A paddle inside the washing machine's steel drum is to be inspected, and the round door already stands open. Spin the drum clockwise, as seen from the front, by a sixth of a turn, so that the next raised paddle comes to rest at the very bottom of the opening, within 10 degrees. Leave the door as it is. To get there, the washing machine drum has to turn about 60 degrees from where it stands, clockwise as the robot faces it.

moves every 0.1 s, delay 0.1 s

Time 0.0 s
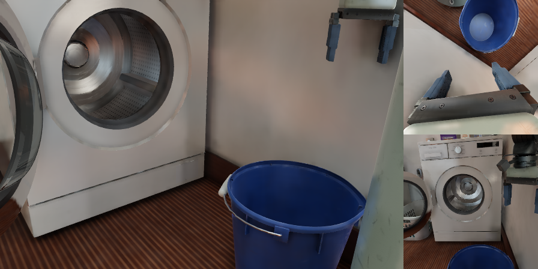C522 R582528428500600500401500512094e580458406

hold
R492502503501501502500
R479504509503503504500
R465506516506505507500
R454508521507507509500
R448509523507508511500
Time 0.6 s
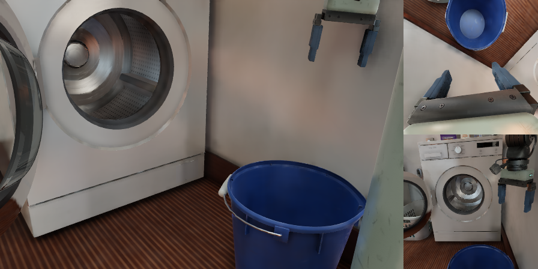C522 R568531434491599508402490519094e573461408

R448509523508508511500
R447509524508508512500
R448508524508508512500
R447507525508508512500
R448506524507508511500
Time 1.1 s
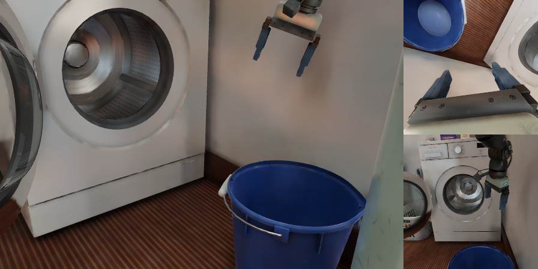C522 R540535448474593525410467530094e558468413

R447506525507508511500
R448506524508508512500
R449506524508509512500
R449506525507509512500
R449506526507509512500
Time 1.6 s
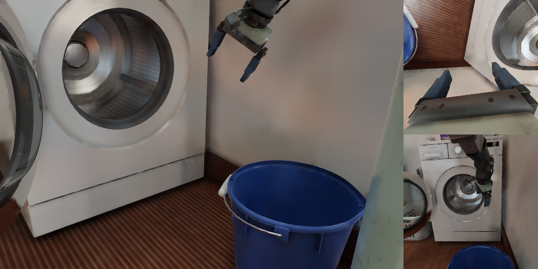C522 R511539462461582543425445537094e540478418

R449505526507510512500
R450505527507510511500
R450505528507510511500
R451505529507510511500
R452506530507511511500
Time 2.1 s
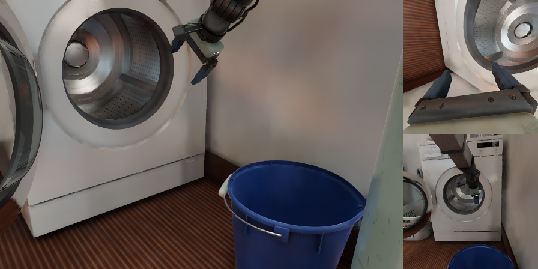C522 R484542478456566560446427541094e519490424

R457505529506511510500
R463504527505510509500
R469504522504508508500
R477503516503506505500
R487501509502503503500
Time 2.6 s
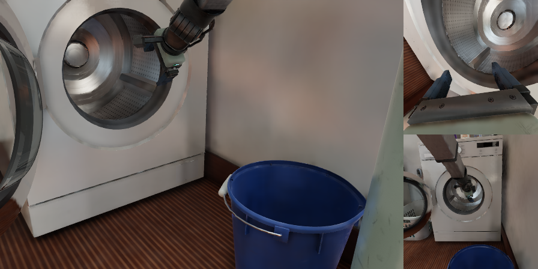C522 R466545491458554573465416542094e501500432

hold
R499499500500500500500
hold
hold
R498500502500501500495
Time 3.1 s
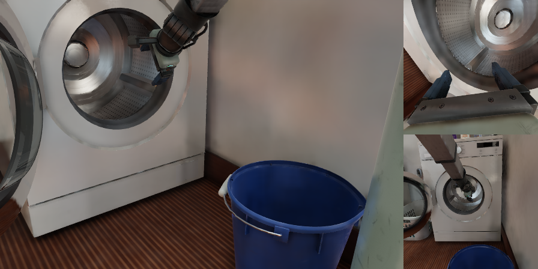C522 R465545492458553574466415541094e500500432

R492503511501503502500
R486506523501507505495
R479510534502510507500
R475512541502512509500
R474514544502513510495
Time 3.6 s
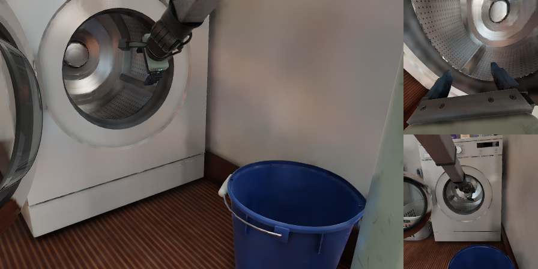C522 R457549506464547581481412543089e489508442

R474514544502513509500
R475515545502514509495
R478515545502515509500
R481518546502515510497
R484519545502515510500
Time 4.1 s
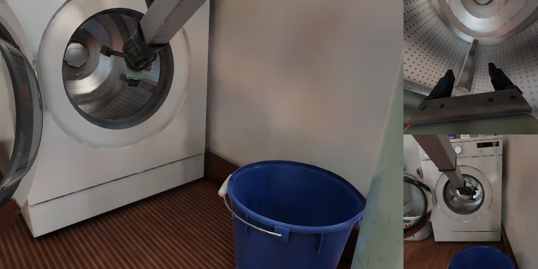C522 R445557532480538590509409541076e468522463

R489521544501515509500
R495523543501516509495
R502522537501514508500
R506521530501511507495
R508517523501508505500
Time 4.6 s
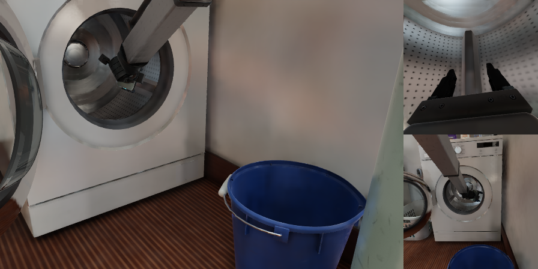C522 R444569554499534594534412533066e456536482

R508513516501506504495
R506509511500504503500
R504506507500503501495
R502503503
R500501500500500500495
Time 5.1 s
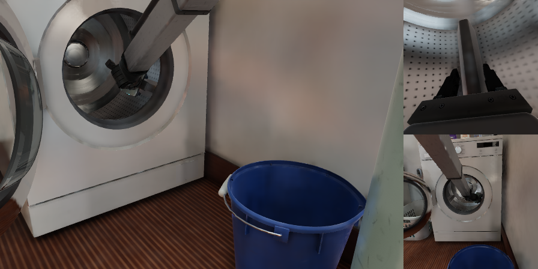C522 R447574559505534594540413529056e456541488

hold
R500500500500500500495
hold
R498503499499500501495
R495507497497500504500
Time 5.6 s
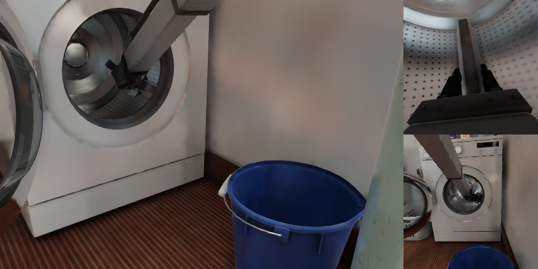C522 R446574559505534594540413529046e456541488

R492514494493501507495
R489521492490501510504
R486524490489501512500
R485523488488500513500
R484522488488500513500
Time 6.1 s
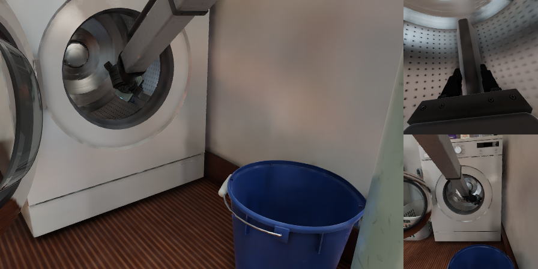C522 R440584554497551586557430543044e453542487

R484520488489500512500
R482519486489500512500
R481518485490500513504
R480516484490500513500
R479515484490501514500
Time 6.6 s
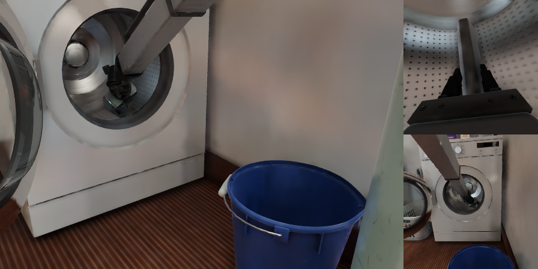C522 R429593546483564574571456555044e451543486

R478513483491501514500
R477511482492501514500
R478509483492501514500
R479507484493502512500
R484505488495502509500
